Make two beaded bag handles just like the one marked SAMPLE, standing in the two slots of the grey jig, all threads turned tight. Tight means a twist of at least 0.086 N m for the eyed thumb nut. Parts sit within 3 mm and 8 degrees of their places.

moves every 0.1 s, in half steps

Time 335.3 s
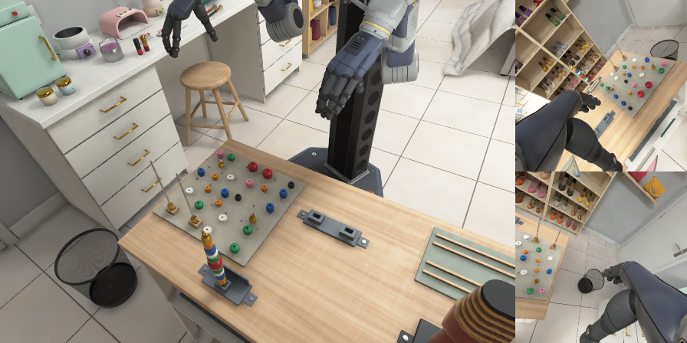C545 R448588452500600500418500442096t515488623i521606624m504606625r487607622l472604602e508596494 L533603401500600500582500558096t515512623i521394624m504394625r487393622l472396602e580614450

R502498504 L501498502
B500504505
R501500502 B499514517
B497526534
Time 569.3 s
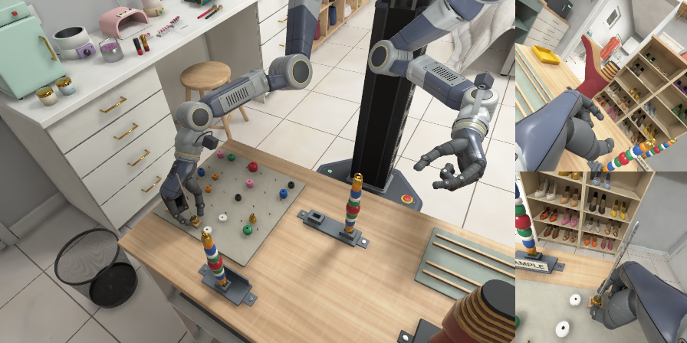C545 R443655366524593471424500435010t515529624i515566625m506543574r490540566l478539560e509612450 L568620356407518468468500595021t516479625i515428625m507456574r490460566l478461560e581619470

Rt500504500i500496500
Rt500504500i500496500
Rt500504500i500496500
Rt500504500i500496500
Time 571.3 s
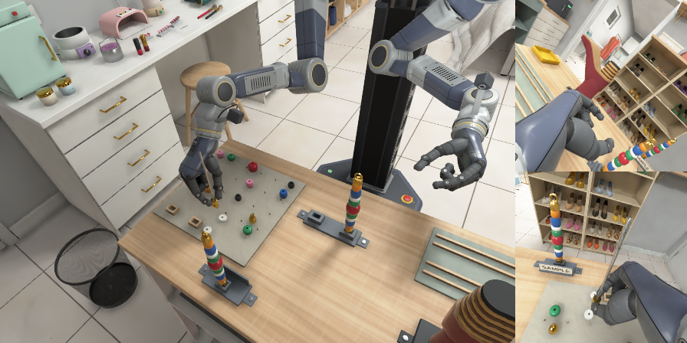C545 R460640368523593471424499435002t515535624i516561625m506544567r490541559l479540554e519617452 L568620356407518468468500595021t516479625i515428625m507456574r490460566l478461560e581619470

R598500512t501508497i501491497m500501498r500501498l500501498
R600500511t501510497i501490497m500500497
R600500511t501511496i501489496m500500498r500501498
R598500512501498497500l500500499
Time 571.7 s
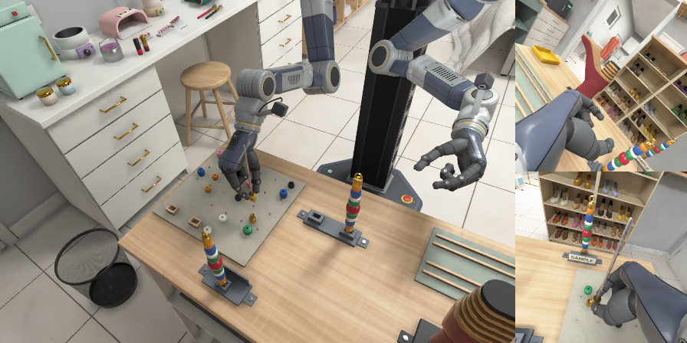C545 R482641371524593471424499435002t515535624i516560625m506545564r490543557l478541552e531624461 L568620356407518468468500595021t516479625i515428625m507456574r490460566l478461560e581619470

R598500512
R600500511
R594502509
R581510502
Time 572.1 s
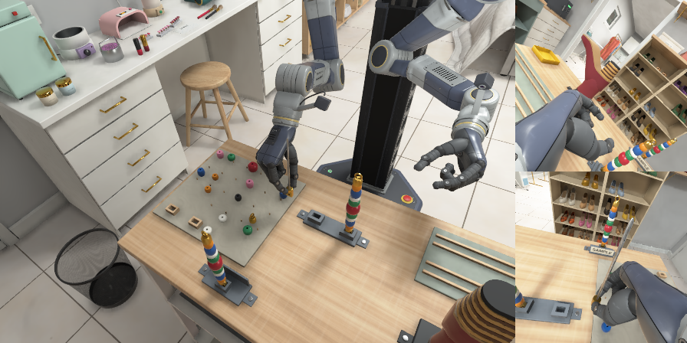C545 R503641373524593471424500435002t515535624i516560625m506545563r490543556l478541551e537629470 L568620356407518468468500595021t516479625i515428625m507456574r490460566l478461560e581619470

R565518491
R543524485t501509498i501492498m500500499r500500499
R524524484t501505499i501495499
R511514489t501504499i501496499m500500501r500500501l501500501
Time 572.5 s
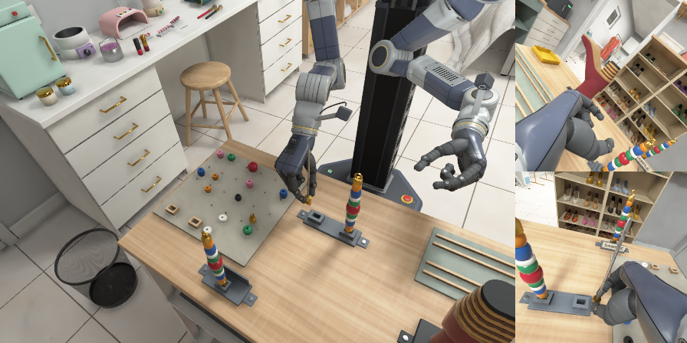C545 R512646370525593472424500435003t515535624i516561625m506545563r490543556l478541551e539629472 L568620356407518468468500595021t516479625i515428625m507456574r490460566l478461560e581619470

Rm500500503r500499502l501500502
R501498502r500499503l501499502
Rm500500502
hold
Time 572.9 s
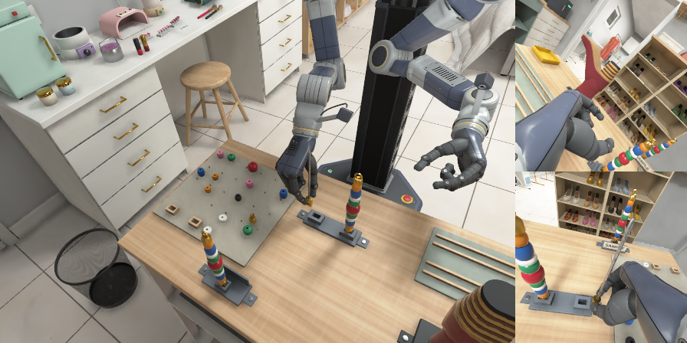C545 R512646370525593472424500435003t516534624i516561625m506545566r490542559l479540553e539629472 L568620356407518468468500595021t516479625i515428625m507456574r490460566l478461560e581619470

hold
R499498503
hold
R499500503
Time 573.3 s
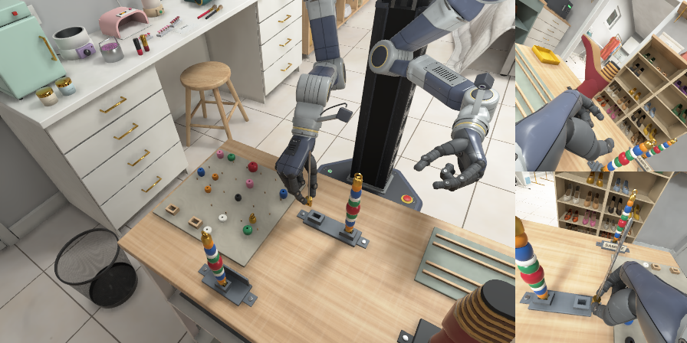C545 R512646370525593472424500435003t516534624i516561625m506544566r490542559l479540553e539629472 L568620356407518468468500595021t516479625i515428625m507456574r490460566l478461560e581619470

hold
hold
hold
R508500493496500502500
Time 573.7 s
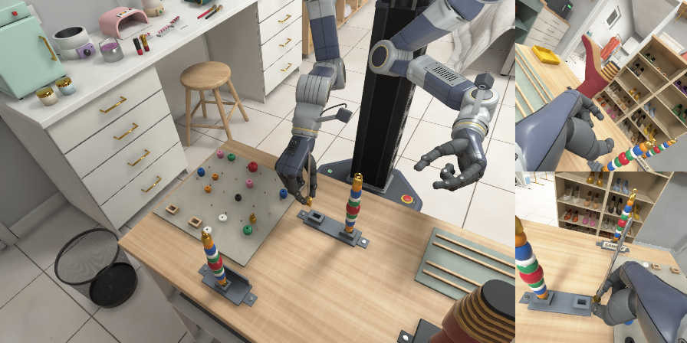C545 R512647370525593471424500435003t516534624i516561625m506544566r490542559l479540553e539629472 L568620356407518468468500595021t516479625i515428625m507456574r490460566l478461560e581619470

R517504482
R518508482496500502500
R517508484494500502500
R511510491
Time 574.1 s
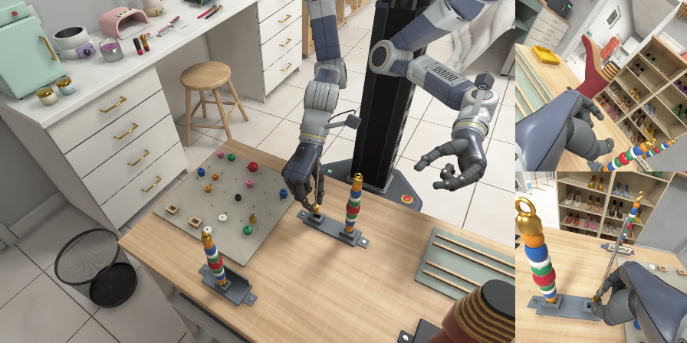C545 R515649366523592468424497435003t516534624i516561625m506544566r490542559l479540553e540629472 L568620356407518468468500595021t516479625i515428625m507456574r490460566l478461560e581619470

R503512497
R500512500
R501512502
R501512502
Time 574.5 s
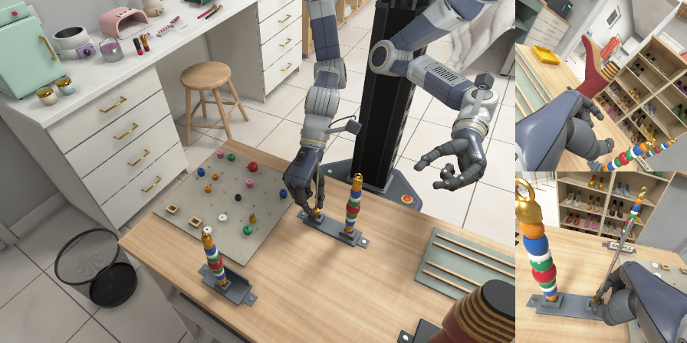C545 R515652365523592468424497435003t516534624i516561625m506544566r490542559l479540553e540629473 L568620356407518468468500595021t516479625i515428625m507456574r490460566l478461560e581619470

R501512502
R501512502
R501510502
R501506502
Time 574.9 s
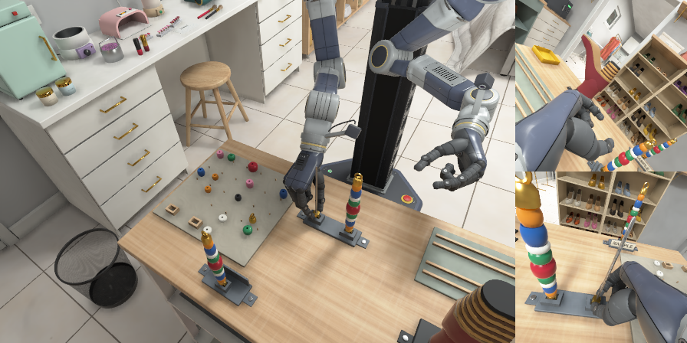C545 R515654365523592468424497435003t516534624i516561625m506544566r490542559l479540553e539630473 L568620356407518468468500595021t516479625i515428625m507456574r490460566l478461560e581619470

hold
hold
Rt500504499i500496499m500500501l500500501
Rm500499502r500500501
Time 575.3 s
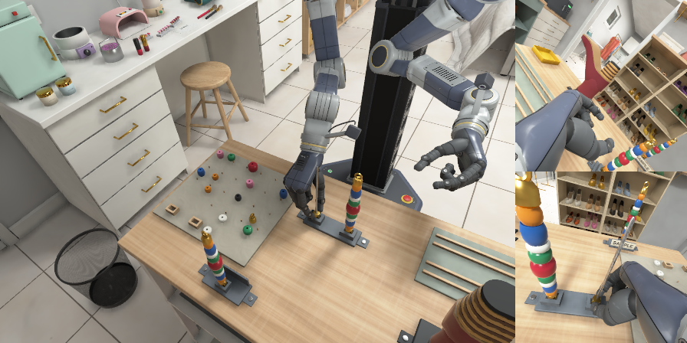C545 R516654365523592468424497435003t516534624i516561625m507544566r490542559l478540554e539630473 L568620356407518468468500595021t516479625i515428625m507456574r490460566l478461560e581619470

hold
Rt499503499i500497499m500500501
Rt500501500i500499500m500501499
Rt500499500i500501500r500500499
Rt500498500i500502500
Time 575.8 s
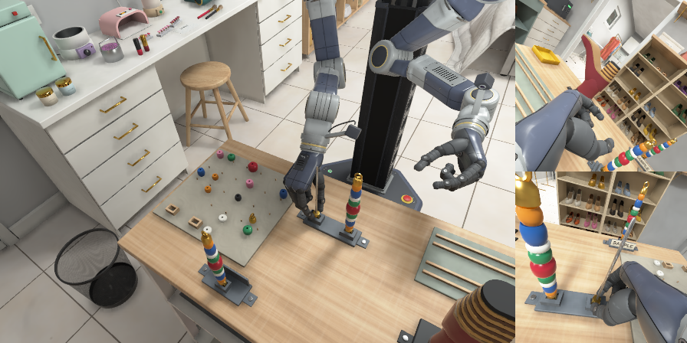C545 R515654365523592468424497435005t516533625i515561626m507544567r490542560l478540554e539630473 L568620356407518468468500595021t516479625i515428625m507456574r490460566l478461560e581619470

Rt500497500i500503500
Rt500496500i500505500
Rt500494500i500505500m500500502r500500502l500500502
Rm500501503r500500503l500499504
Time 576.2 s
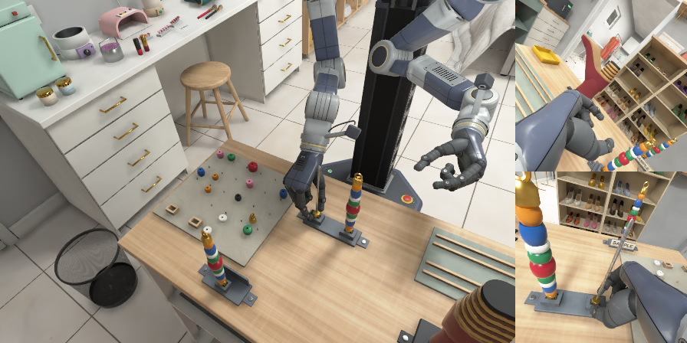C545 R515654365523592468424497435011t516529625i516566625m507545567r490542560l478540555e539630473 L568620356407518468468500595021t516479625i515428625m507456574r490460566l478461560e581619470

Rt499497500m500501504r500501503
Rm500500502r500500502l501499503
Rm500500502r500500502
Rm500500502
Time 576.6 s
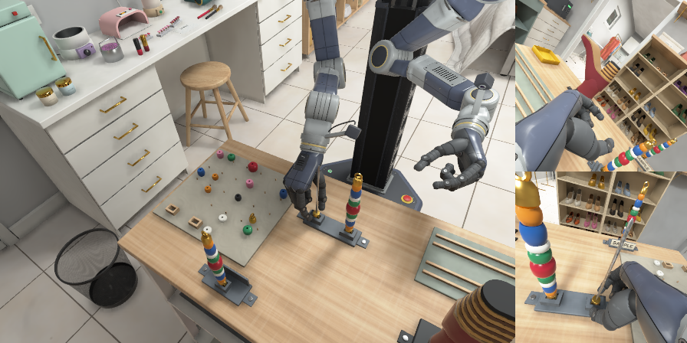C545 R515654365523592468424497435015t515526625i516568625m507545570r490542563l479539559e539630473 L568620356407518468468500595021t516479625i515428625m507456574r490460566l478461560e581619470

Ri499500500r500500502l500500501
Rr500499501
Rm500499501r500499501
R498496505r500499501
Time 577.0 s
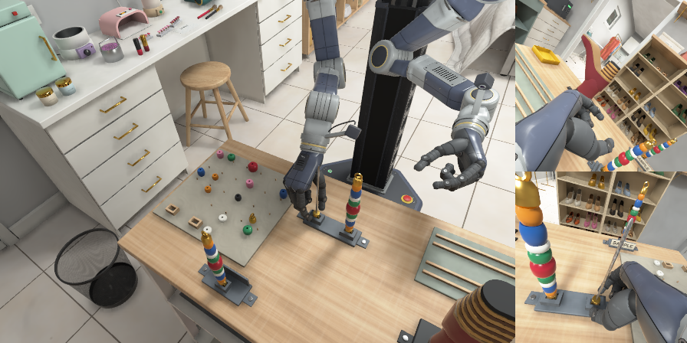C545 R515654365523592468424497435016t515526625i515568625m507545572r490541565l478539560e539630473 L568620356407518468468500595021t516479625i515428625m507456574r490460566l478461560e581619470

R489484515m499499501
R475472529m499500501
R456464541500502500500m500500501
R439464546502504499500t500499500i500501500
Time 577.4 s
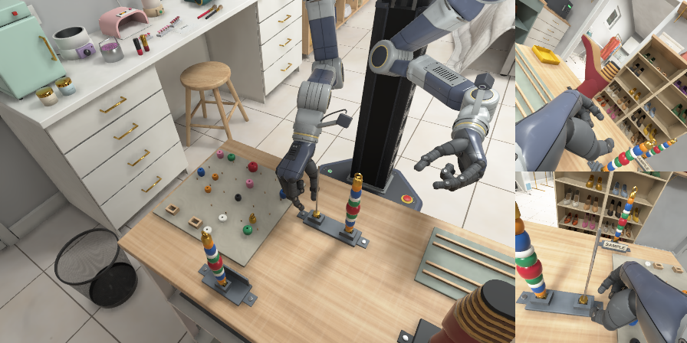C545 R510649371523592468424497435015t515526625i515568625m506544573r490541566l479539560e538631476 L568620356407518468468500595021t516479625i515428625m507456574r490460566l478461560e581619470

R421474545502506499500e493500499
R406486540502510499500
R403494537502512499500t500499500
R403494537500512500500
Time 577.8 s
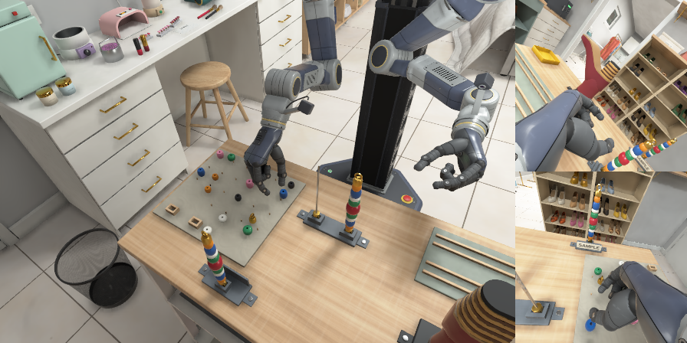C545 R490646379521592468419498441017t515525625i515569625m507544574r490541566l479539560e535631475 L568620356407518468468500595021t516479625i515428625m507456574r490460566l478461560e581619470

R401494538500512500500
R403494537502512499500
R403494537502512499500
R403494537502512499500
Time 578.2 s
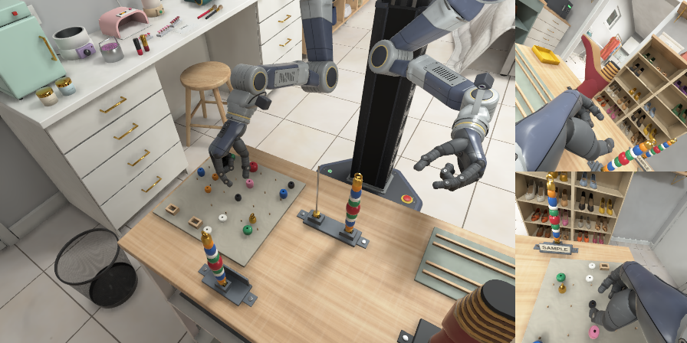C545 R467644387519592467414499448017t515524625i515569625m507544574r490541566l479539560e530629470 L568620356407518468468500595021t516479625i515428625m507456574r490460566l478461560e581619470

R405498537502512499500
R413506535501512502500
R444522523501508502500
R479532511
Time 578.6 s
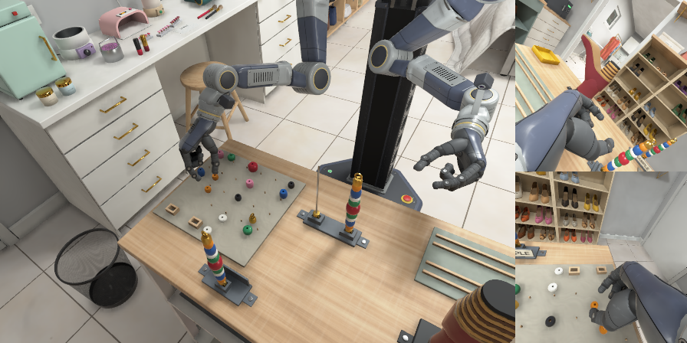C545 R449647394517593466411500455017t515524625i515569625m507544574r490541566l479539560e524626465 L568620356407518468468500595021t516479625i515428625m507456574r490460566l478461560e581619470

R497522503
hold
hold
hold
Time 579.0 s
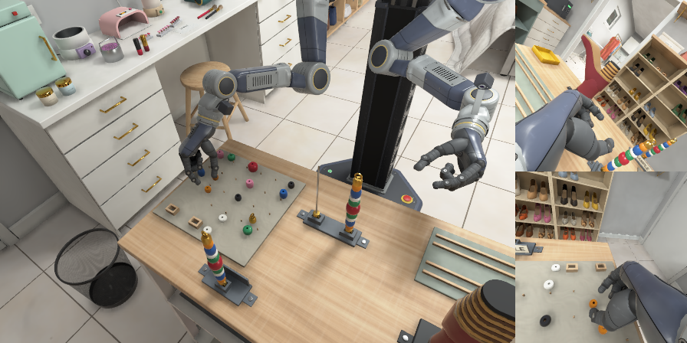C545 R448650394517593466411500455017t515524625i515569625m507544574r490541566l479539560e524627466 L568620356407518468468500595021t516479625i515428625m507456574r490460566l478461560e581619470

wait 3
R503498501
hold
hold
R500516496
R500532494
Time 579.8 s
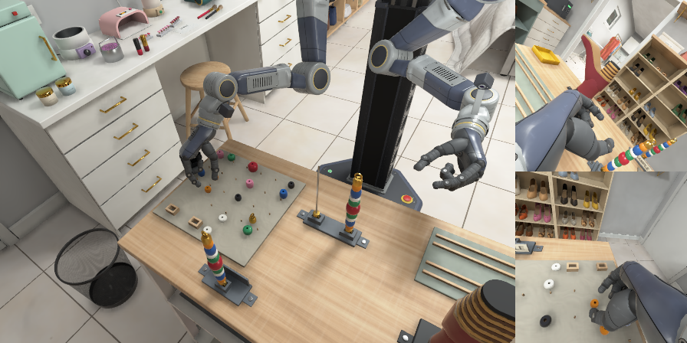C545 R449652393517593467411500455017t515524625i515569625m507544574r490541566l479539560e524627466 L568620356407518468468500595021t516479625i515428625m507456574r490460566l478461560e581619470

R498534496
R500530500
R501518502
hold
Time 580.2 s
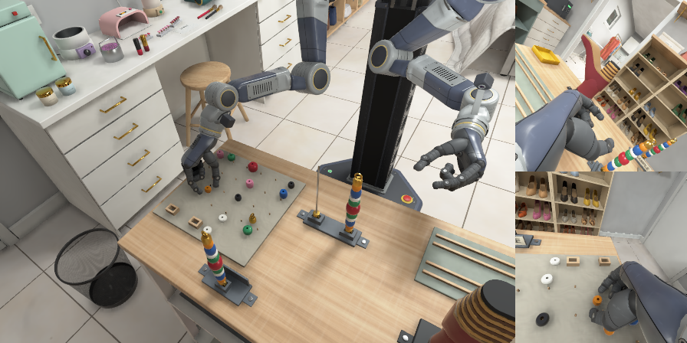C545 R448658393517593466411500455017t515524625i515569625m507544574r490541566l479539560e524628468 L568620356407518468468500595021t516479625i515428625m507456574r490460566l478461560e581619470

hold
Rt500505500i500495500
Rt500506500
Ri500494500
Rt500505500i500494500
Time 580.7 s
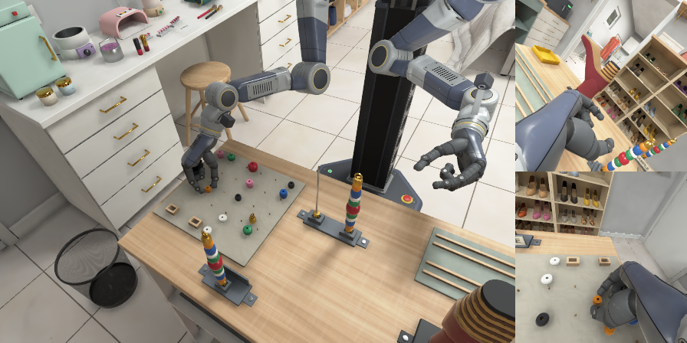C545 R448658393517593466411500455009t515530625i515563626m507544574r490541566l479539560e524628468 L568620356407518468468500595021t516479625i515428625m507456574r490460566l478461560e581619470

Rt500504500i501494500
Rt500505500i501494500
Rt500503499i500496499
Rt501507497i501493497m500500498r500500498l500500498
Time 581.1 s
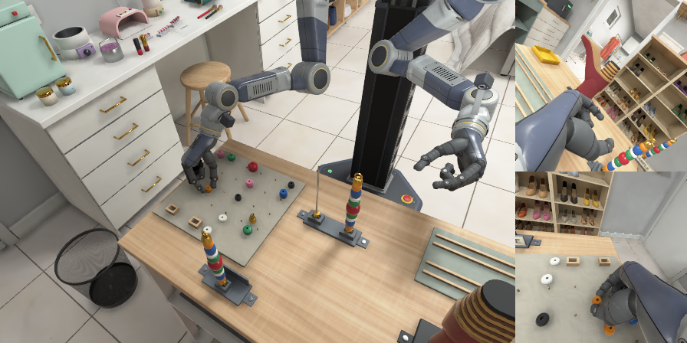C545 R448657393517593466411500455005t515532625i515560626m507544574r490541566l479539560e524628468 L568620356407518468468500595021t516479625i515428625m507456574r490460566l478461560e581619470

Ri501492497m500500497r500500497l501500497
Rt501509498i501492498m500500497
Rt501507499i501494499m500500497r500500497l501501497
Rt501506499i501495499m500500497r500500497
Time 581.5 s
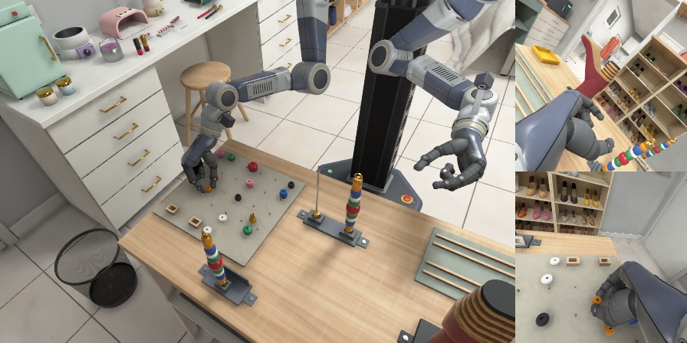C545 R448658393517593466411500455005t515532624i516560626m507544570r490541562l479540556e524628468 L568620356407518468468500595021t516479625i515428625m507456574r490460566l478461560e581619470

Rm500500497r500501498
R503496501l500501499e503498492
R503478501
R504454498
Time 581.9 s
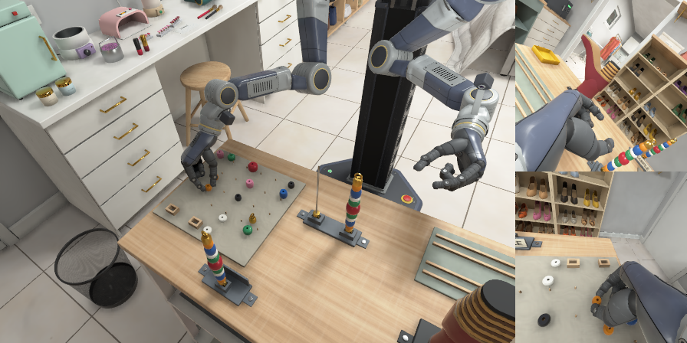C545 R448654393517593466411500455005t515532624i516560626m507544568r490541560l479541555e525627467 L568620356407518468468500595021t516479625i515428625m507456574r490460566l478461560e581619470

R516430496
R533420491500498500500
R555428482
R576442474500496500500
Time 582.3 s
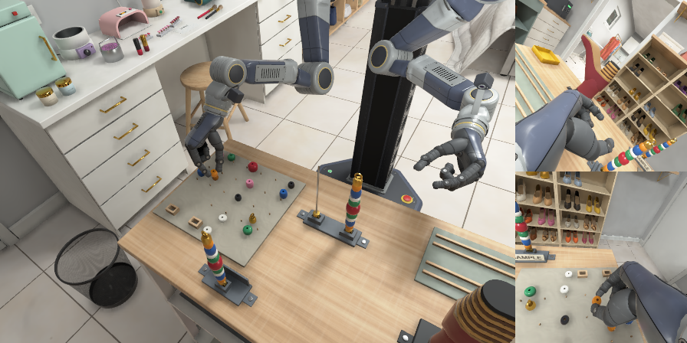C545 R458639390517593466411499454005t515532624i516560626m507544568r490541560l479541555e526626464 L568620356407518468468500595021t516479625i515428625m507456574r490460566l478461560e581619470

R584450472i501494498
R585452474500496500500t501507498i501493498
R584454472t501508498m500500499r499500499l500500499
R584454472499496498500i501492498m500500498r499501498
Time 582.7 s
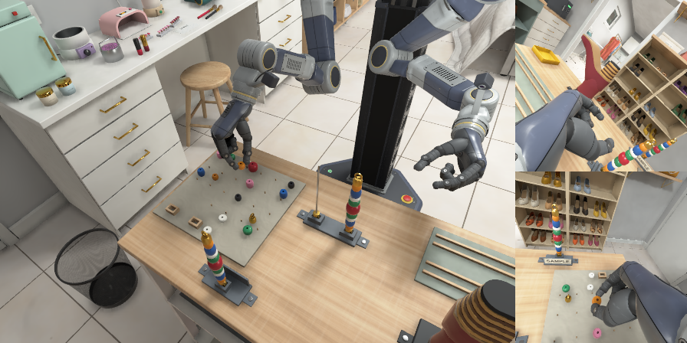C545 R476628384517593467412499452004t515533624i516560626m507544567r490541560l479541554e532626463 L568620356407518468468500595021t516479625i515428625m507456574r490460566l478461560e581619470

R586454472i501492497l500500498e528486480
R584452472502496499500m500500498r500501498
R584452472t501506499i500494498m500500499r500500499
R584454472500496500500
